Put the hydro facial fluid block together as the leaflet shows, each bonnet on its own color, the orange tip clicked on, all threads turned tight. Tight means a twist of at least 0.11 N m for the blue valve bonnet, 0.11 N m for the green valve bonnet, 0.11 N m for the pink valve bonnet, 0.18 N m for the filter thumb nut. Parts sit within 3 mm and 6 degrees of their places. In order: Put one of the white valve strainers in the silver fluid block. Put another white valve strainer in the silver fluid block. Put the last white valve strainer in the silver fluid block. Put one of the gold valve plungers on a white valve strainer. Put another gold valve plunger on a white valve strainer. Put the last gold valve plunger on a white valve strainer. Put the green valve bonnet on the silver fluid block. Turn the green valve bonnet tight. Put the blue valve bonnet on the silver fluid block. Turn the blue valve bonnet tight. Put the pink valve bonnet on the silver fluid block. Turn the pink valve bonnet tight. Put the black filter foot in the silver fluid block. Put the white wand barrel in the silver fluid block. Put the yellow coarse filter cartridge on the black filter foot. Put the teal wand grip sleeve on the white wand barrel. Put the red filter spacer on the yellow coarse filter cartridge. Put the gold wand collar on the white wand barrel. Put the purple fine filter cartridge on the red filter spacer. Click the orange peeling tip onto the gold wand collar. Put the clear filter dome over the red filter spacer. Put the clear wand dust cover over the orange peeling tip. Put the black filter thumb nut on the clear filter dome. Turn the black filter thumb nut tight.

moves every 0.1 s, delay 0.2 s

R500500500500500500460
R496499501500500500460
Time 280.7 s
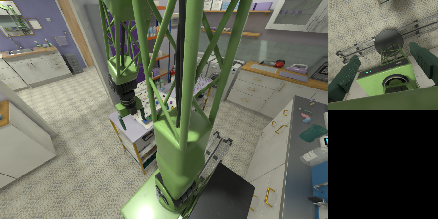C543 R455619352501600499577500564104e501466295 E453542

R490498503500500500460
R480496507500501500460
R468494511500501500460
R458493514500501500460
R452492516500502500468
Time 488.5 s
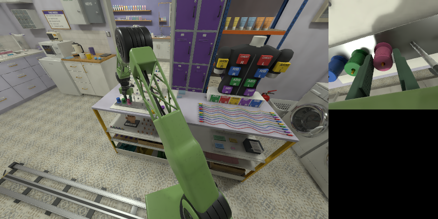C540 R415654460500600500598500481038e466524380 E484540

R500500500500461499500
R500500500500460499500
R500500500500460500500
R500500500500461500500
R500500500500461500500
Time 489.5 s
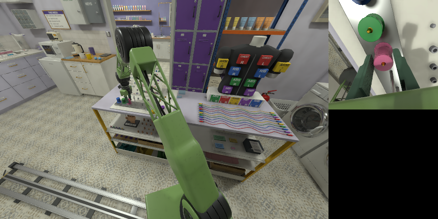C540 R415654460500600500522500597038e466524380 E484540

R500500500500460500500
R500500500500461500500
R500500500500461500500
R500500500501463500490
R500500500501477500500
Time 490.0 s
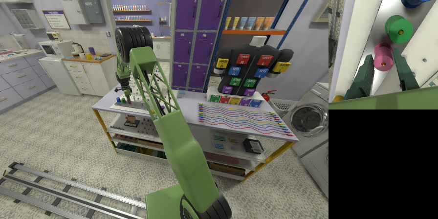C540 R415654460500600500449500586038e466524380 E484540

R500500500
hold
R500500500500503500500
R500500500500517500500
R500500500500532500500
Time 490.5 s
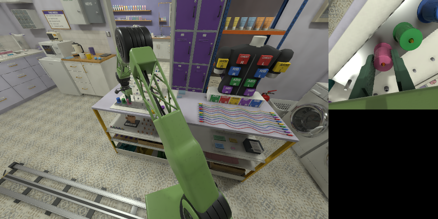C540 R415655460500600500427500569031e466524380 E484540

R500500500500539500500
R500500500500540500500
R500500500500539500500
R500500500500539500500
R500500500500540500500
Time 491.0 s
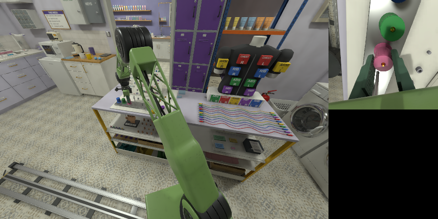C540 R415655460500600500482500598031e466524380 E484540

R500500500500540500500
R500500500500539501500
R500500500500539501500
R500500500500540500500
R500500500500540500500
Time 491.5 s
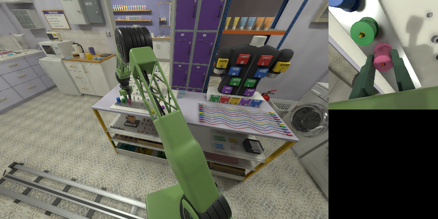C540 R415655460500600500555500583031e465524380 E484540

R500500500500540501500
R500500500500540501500
R500500500500539500500
R500500500500539500500
R500500500500540501500
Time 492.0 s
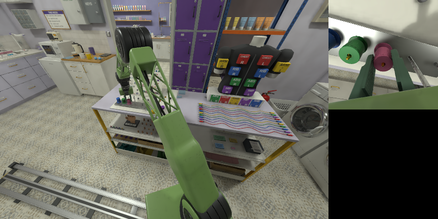C540 R415655460500600500598500521031e466524380 E484540

R500500500500540501500
R500500500500539501500
R500500500500539500500
R500500500500540500500
R500500500500540501500
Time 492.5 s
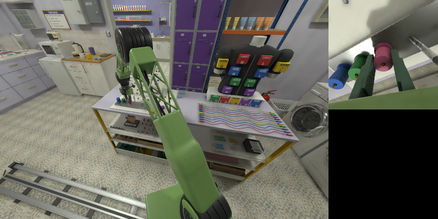C540 R415655460500600500586500448031e465524380 E484540

R500500500500540501500
R500500500500539500500
R500500500500539500500
R500500500500540500500
R500500500500540500500
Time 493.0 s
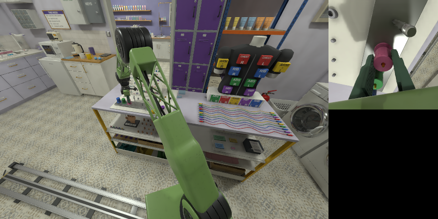C540 R415655460500600500526500403031e465524380 E484540

R500500500500540500500
R500500500500539500500
R500500500500539500500
R500500500500535500500
R500500500501520500500
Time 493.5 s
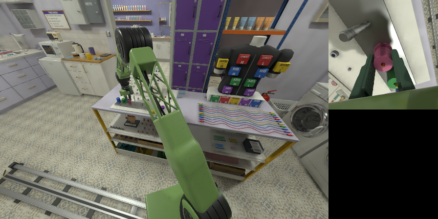C540 R415655460500600500452500412031e465524380 E484540

hold
R500500500500500500500
hold
R500500500500500500510
R500500500500500500507
hold
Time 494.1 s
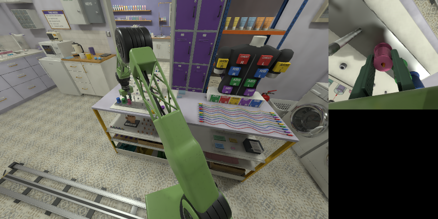C540 R415655460500600500431500427031e465524380 E484540

hold
R500500500500495500500
R500500500500480500500
R500500500500466500500
R500500500500461500500
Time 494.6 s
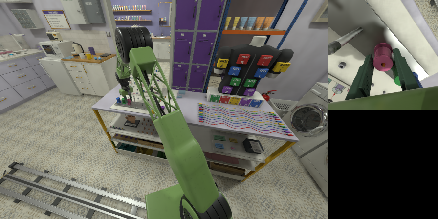C540 R415655460500600500437500422038e465524380 E484540

R500500500500460500500
R500500500500460500500
R500500500500461500500
R500500500500461500500
R500500500500460500500
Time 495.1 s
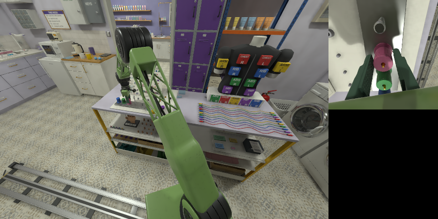C540 R415655460500600500507500400038e466524380 E484540

R500500500500460500500
R500500500500461500500
R500500500500461500500
R500500500500460500500
R500500500500460499500
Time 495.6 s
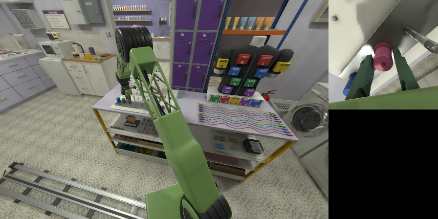C540 R415655460500600500574500433038e466524380 E484540

R500500500500461499500
R500500500500461500500
R500500500500460500500
R500500500500460500500
R500500500500461500500
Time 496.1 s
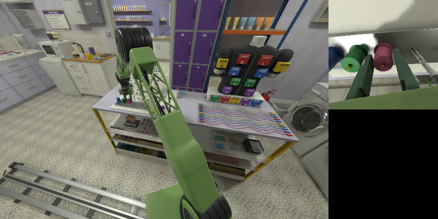C540 R415655460500600500600500503038e465524380 E484540

R500500500500461500500
R500500500500460500500
R500500500500460500500
R500500500500461500500
R500500500500461500500
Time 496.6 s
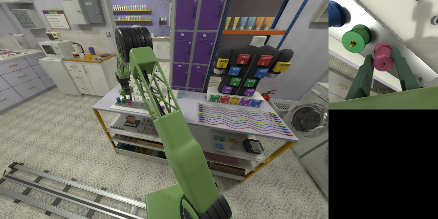C540 R415655460500600500570500571038e466524380 E484540

R500500500500460500500
R500500500500460500500
R500500500500461499500
R500500500500461499500
R500500500500460500500
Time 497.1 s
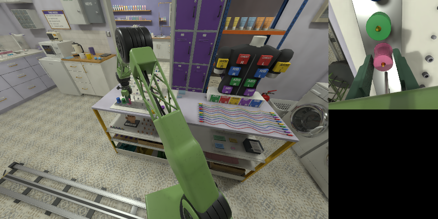C540 R415655460500600500501500600038e466524380 E484540

R500500500500460500500
R500500500500461500500
R500500500500468500490
R500500500500484500500
hold
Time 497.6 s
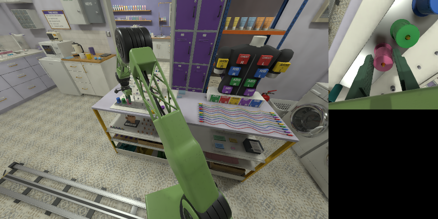C540 R415655460500600500433500574038e465524380 E484540

hold
R500500500500508500500
R500500500500524501500
R500500500500536501500
R500500500500539500500
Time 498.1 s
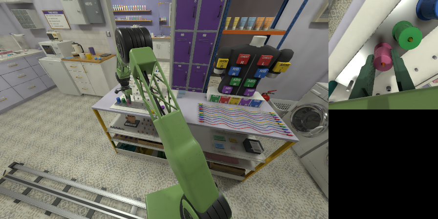C540 R415655460500600500434500575031e465524380 E484540

R500500500500539500500
R500500500500540500500
R500500500500540500500
R500500500500539500500
R500500500500539500500
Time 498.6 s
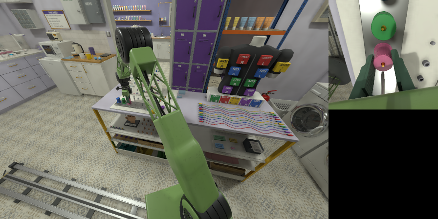C540 R415655460500600500504500600031e466524381 E484540

R500500500500540500500
R500500500500540500500
R500500500500539500500
R500500500500539500500
R500500500500540500500
